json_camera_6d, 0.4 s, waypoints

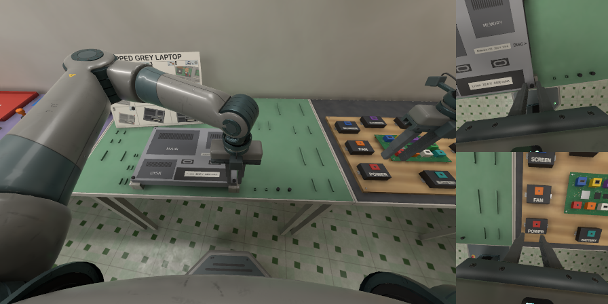R 516 10 510, 0 62 79, 99 10 -8, 40. L 21 89 542, 0 63 78, 100 3 -2, 22. Base. Camera 545, 0 -62 -78
{"right": {"position": [0.516, 0.010, 0.510], "rotation": [0.124, -0.781, 0.613, 0.992, 0.096, -0.079], "gripper": 0.040}, "left": {"position": [0.021, 0.089, 0.542], "rotation": [0.036, -0.780, 0.625, 0.999, 0.029, -0.021], "gripper": 0.022}, "base": [0.000, 0.000, 0.000]}

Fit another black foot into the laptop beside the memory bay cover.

{"right": {"position": [0.516, 0.010, 0.511], "rotation": [0.124, -0.781, 0.613, 0.992, 0.096, -0.079], "gripper": 0.040}, "left": {"position": [0.021, 0.077, 0.528], "rotation": [0.036, -0.781, 0.623, 0.999, 0.028, -0.022], "gripper": 0.022}, "base": [0.000, 0.000, 0.000]}
